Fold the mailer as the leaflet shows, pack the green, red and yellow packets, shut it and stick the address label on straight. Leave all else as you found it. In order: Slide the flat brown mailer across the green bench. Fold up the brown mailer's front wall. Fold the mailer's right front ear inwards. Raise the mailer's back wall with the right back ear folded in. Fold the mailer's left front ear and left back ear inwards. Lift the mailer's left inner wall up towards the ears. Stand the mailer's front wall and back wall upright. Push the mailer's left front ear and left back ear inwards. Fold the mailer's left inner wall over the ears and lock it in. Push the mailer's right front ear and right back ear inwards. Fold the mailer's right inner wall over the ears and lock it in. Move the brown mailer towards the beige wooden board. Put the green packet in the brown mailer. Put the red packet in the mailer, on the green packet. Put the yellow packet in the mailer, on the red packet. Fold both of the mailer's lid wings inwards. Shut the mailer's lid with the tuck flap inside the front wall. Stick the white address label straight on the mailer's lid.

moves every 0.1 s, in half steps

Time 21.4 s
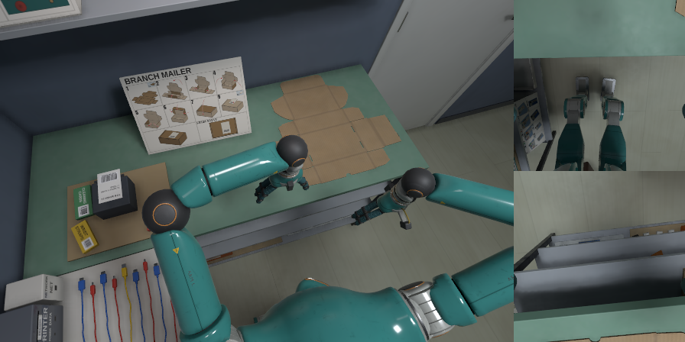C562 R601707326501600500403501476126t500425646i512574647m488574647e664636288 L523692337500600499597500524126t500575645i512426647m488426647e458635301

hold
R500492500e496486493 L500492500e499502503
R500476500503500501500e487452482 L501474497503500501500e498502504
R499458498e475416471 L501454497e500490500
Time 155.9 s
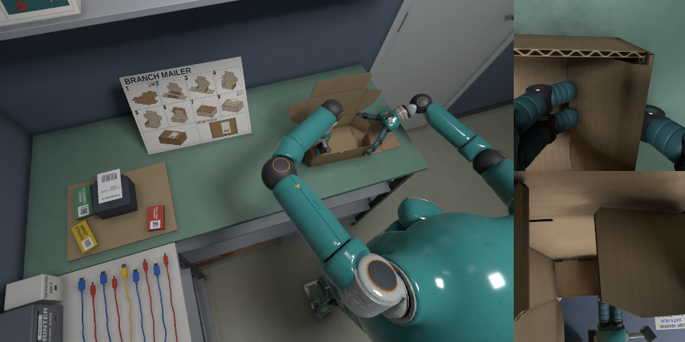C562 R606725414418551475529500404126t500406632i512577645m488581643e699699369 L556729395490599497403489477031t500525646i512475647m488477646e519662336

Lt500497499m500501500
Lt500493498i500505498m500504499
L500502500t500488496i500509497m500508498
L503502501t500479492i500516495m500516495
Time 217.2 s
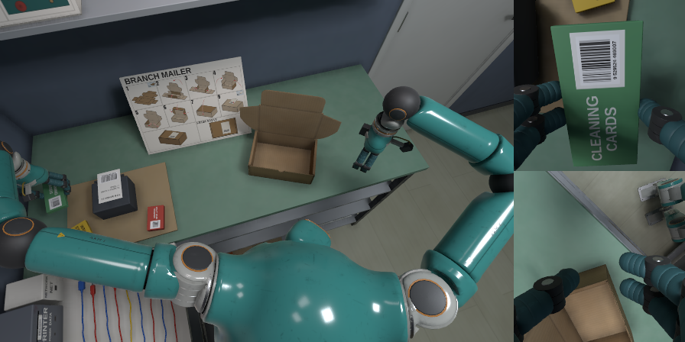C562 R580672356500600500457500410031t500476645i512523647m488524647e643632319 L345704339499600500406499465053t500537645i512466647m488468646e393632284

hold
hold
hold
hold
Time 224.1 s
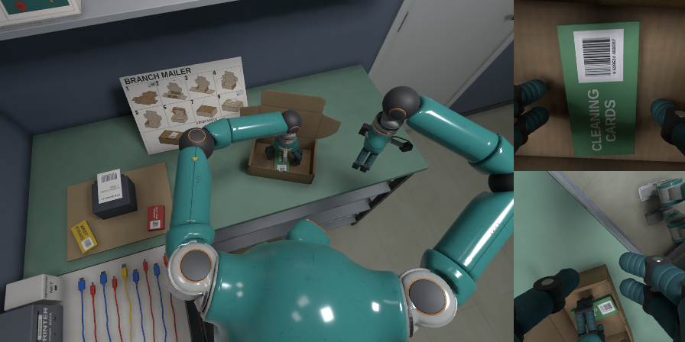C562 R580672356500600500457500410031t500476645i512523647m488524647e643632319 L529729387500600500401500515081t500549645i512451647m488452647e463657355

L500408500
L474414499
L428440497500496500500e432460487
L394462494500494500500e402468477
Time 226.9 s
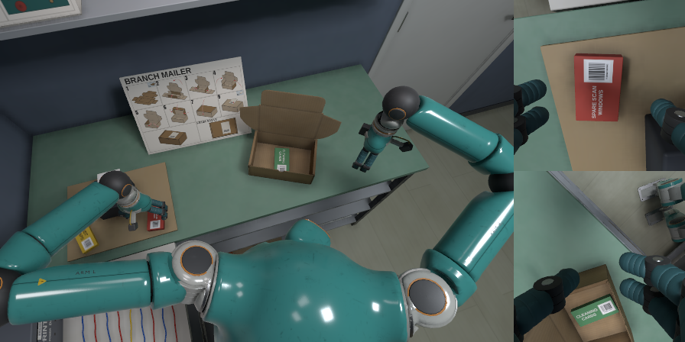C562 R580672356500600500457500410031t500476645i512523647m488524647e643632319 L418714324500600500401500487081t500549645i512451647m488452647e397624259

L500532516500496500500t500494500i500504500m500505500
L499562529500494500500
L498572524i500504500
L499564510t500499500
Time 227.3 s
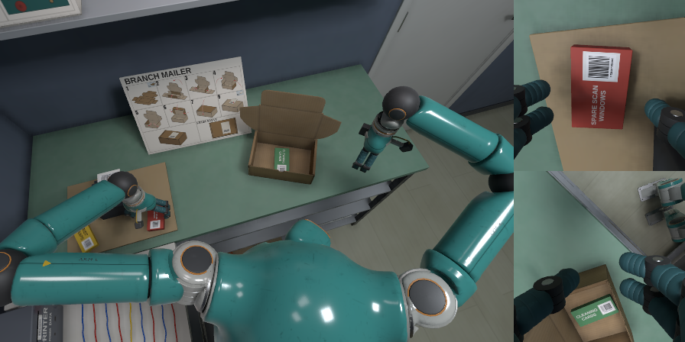C562 R580672356500600500457500410031t500476645i512523647m488524647e643632319 L418724328500600499401500484072t500544645i512455647m488456646e395626269

L500548500t500489499i500510499m500510499
L501532497t500497500i500502500m500503500
L502516499t500502500m500499500
L500506500i500497500
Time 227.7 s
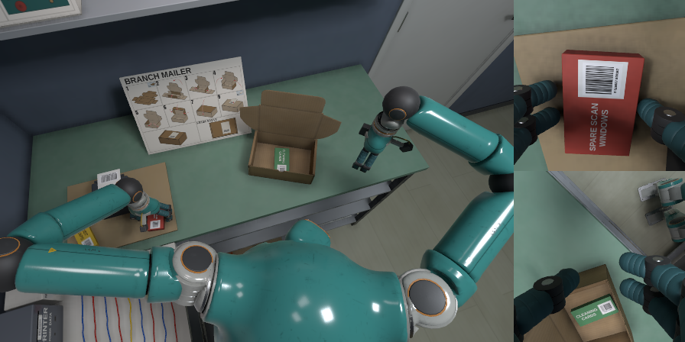C562 R580672356500600500457500410031t500476645i512523647m488524647e643632319 L418732328500600500401500484064t500540645i512459647m488460646e394628274

hold
hold
Lt500495500i500504500m500504500
Li500505500m500505500
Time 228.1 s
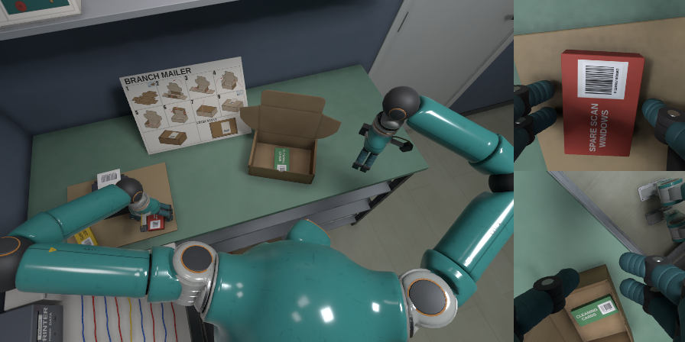C562 R580672356500600500457500410031t500476645i512523647m488524647e643632319 L418732328500600500401500484065t500541645i512459647m488460646e394628274

Lt500495500i500505500m500505500
Lt500495500i500505500m500505500
Lt500495500i500505500m500505500
Lt500495500i500505500m500505500
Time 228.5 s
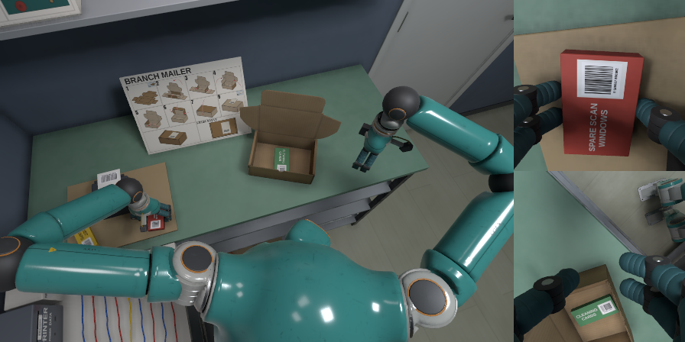C562 R580672356500600500457500410031t500476645i512523647m488524647e643632319 L418732328500600500401500484054t500536645i512465647m488465646e394628274

Lt500495500i500505500m500505500
Lt500499500i500501500m500501500
Lt500494499i500504499m500504499
Lt500489498i500508499m500508499
Lt500486497i500510498m500510498
L500498500
Lt500486497i500511498m500511498
hold
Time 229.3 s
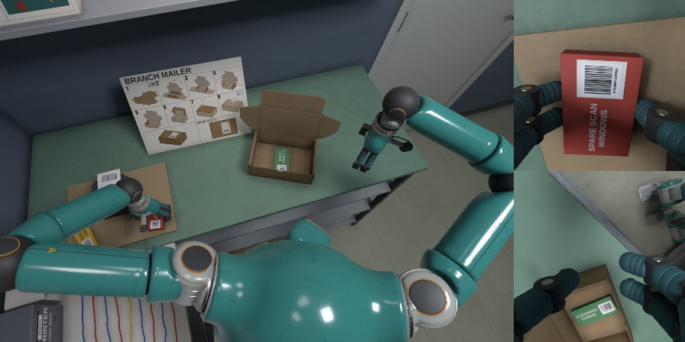C562 R580672356500600500457500410031t500476645i512523647m488524647e643632319 L418732328500600500401500484050t500533645i512467646m488467646e394628273

L500498500
L500488500
L500474500
L500448500
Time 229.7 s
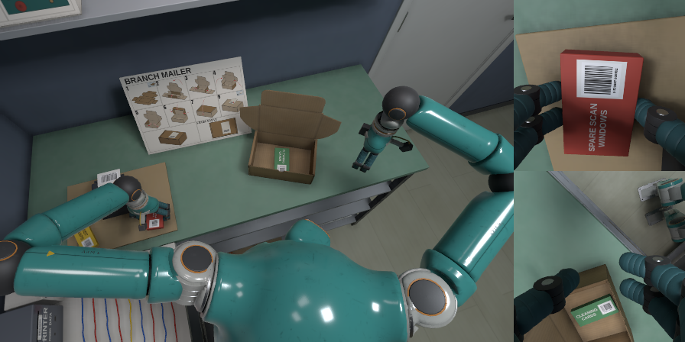C562 R580672356500600500457500410031t500476645i512523647m488524647e643632319 L418728328500600500401500484050t500533645i512467646m488467646e395627272

L500422500e507490454
L500402500e509492445
L500398500
L502434499
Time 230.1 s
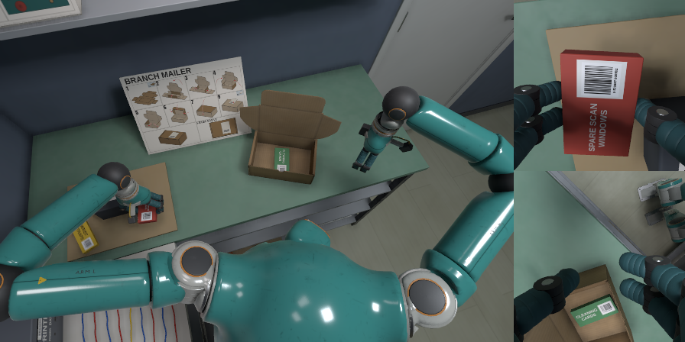C562 R580672356500600500457500410031t500476645i512523647m488524647e643632319 L418708328500600500401500484050t500533645i512467646m488467646e397625261

L500476500
hold
hold
hold
hold
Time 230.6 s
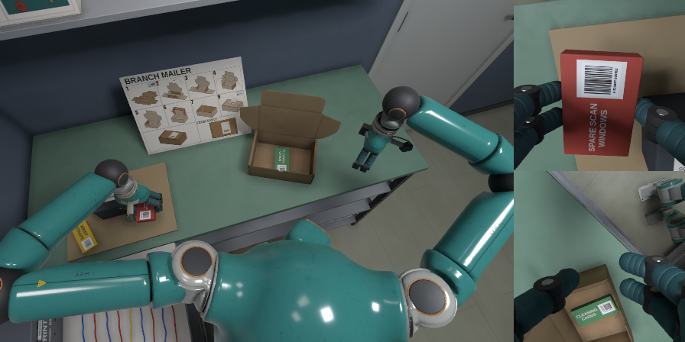C562 R580672356500600500457500410031t500476645i512523647m488524647e643632319 L418707328500600500401500484050t500533645i512467646m488467646e397625260

L500502500
hold
hold
hold
L538498540500504500500
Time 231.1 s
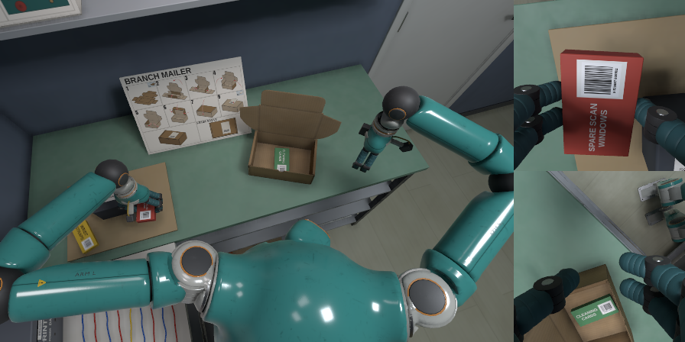C562 R580672356500600500457500410031t500476645i512523647m488524647e643632319 L418707328500600500401500484050t500533645i512467646m488467646e397625260

L577494577500508500500
L596494597500510500500
L595494595500510500500
L593492593500510500500
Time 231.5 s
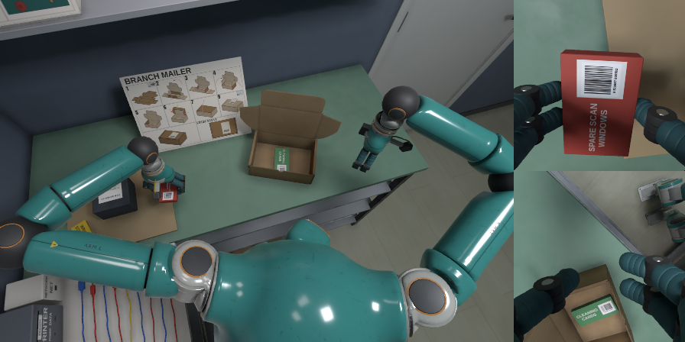C562 R580672357500600500457500410031t500476645i512523647m488524647e643632319 L436706346500600499400500491050t500533645i512467646m488467646e394630287

L592492591502510499500
L593494593502510499500e542524629
L592494591502510499500
L593492593501510502500
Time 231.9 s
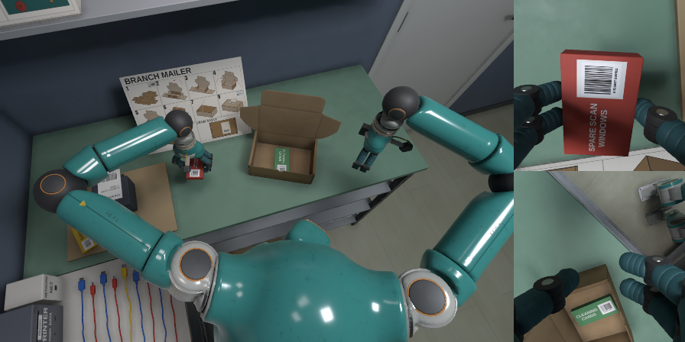C562 R580672356500600500457500410031t500476645i512523647m488524647e643632319 L456704366500600500400500498050t500533645i512467646m488467646e403636315

L592494591501510502500
L595494588502510499500
L600494580502510499500
L612496554502510499500
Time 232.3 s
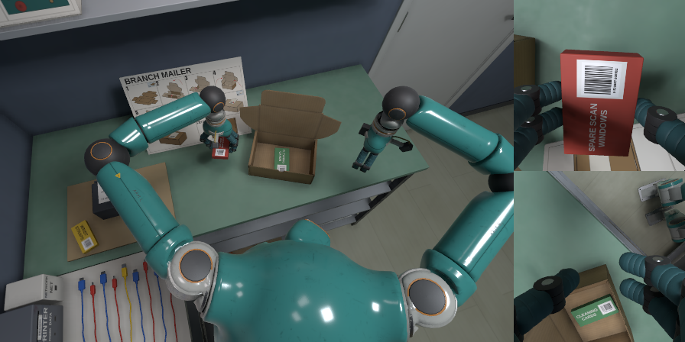C562 R580672356500600500457500410031t500476645i512523647m488524647e643632319 L476703385500600499400500506050t500533645i512467646m488467646e420641336

L625498525502510499500e591502562
L628498502502510499500e590496553
L630498491502508499500e592500545
L629502485500506500500e596504540
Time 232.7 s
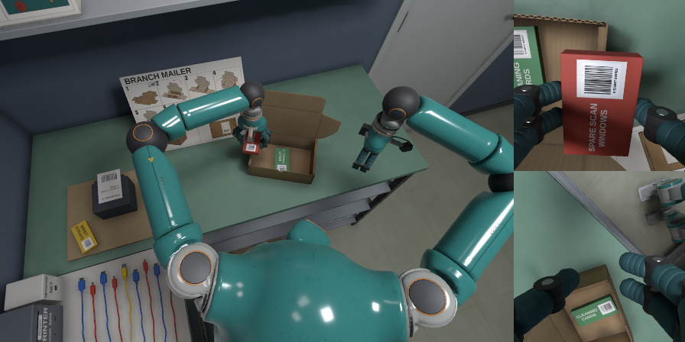C562 R580672356500600500457500410031t500476645i512523647m488524647e643632319 L504703388500600499401500512050t500533645i512467646m488467646e440642349

L626502487502506499500
L611528494
L590550502
L550570505500500500500
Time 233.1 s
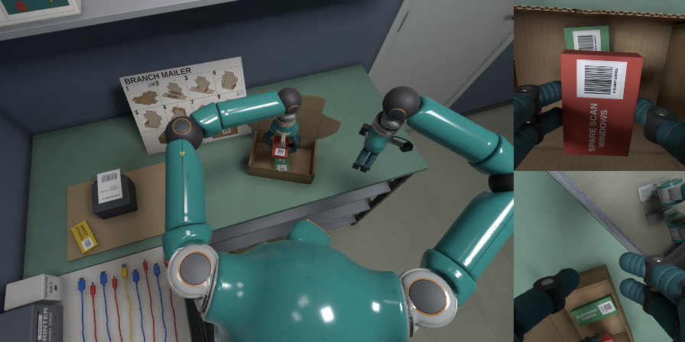C562 R580672356500600500457500410031t500476645i512523647m488524647e643632319 L527709386500600500401500515050t500533645i512467646m488467646e460645355

L515576502
L499580503e504538502
L499576503e504534500
L500560500
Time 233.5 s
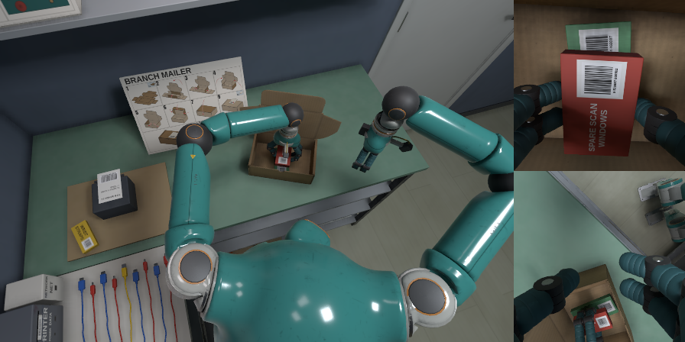C562 R580672356500600500457500410031t500476645i512523647m488524647e643632319 L530725387500600499401500515050t500533645i512467646m488467646e463654356

L498538501
L500520500
L500506500
L500500500
hold
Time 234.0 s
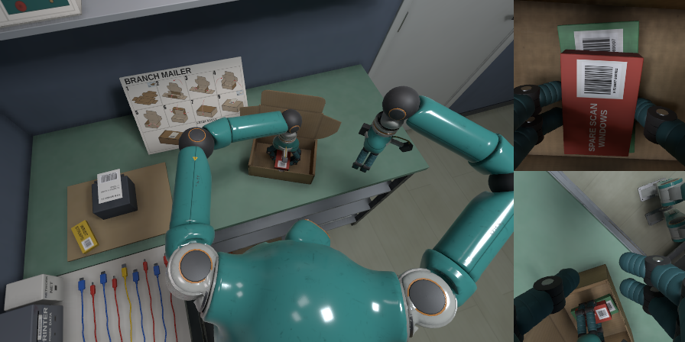C562 R580672356500600500457500410031t500476645i512523647m488524647e643632319 L530730387500600500401500515051t500534646i512466647m488466647e464657355

Lt500490498i500508499m500508499
Lt500497500i500503500m500503500
Lt500501500i500499500m500499500
Lt500502500i500498500m500498500
Lt500503500i500497500m500497500
Lt500504500i500496500m500496500
Lt500511500i500489500m500489500
Li500491500m500491500
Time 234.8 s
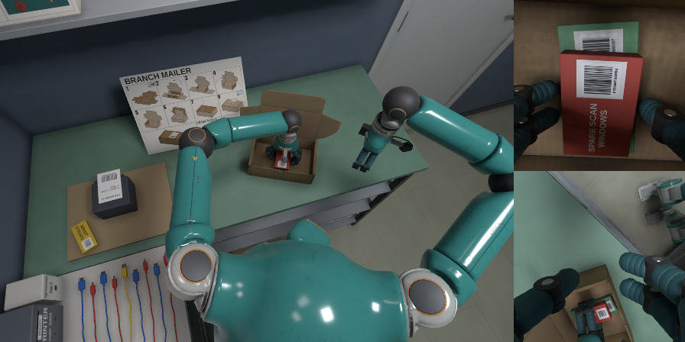C562 R580672356500600500457500410031t500476645i512523647m488524647e643632319 L529731387500600500401500515068t500543646i512458647m488458647e464657355

hold
hold
L500496500
L500472500i500499500m500499500
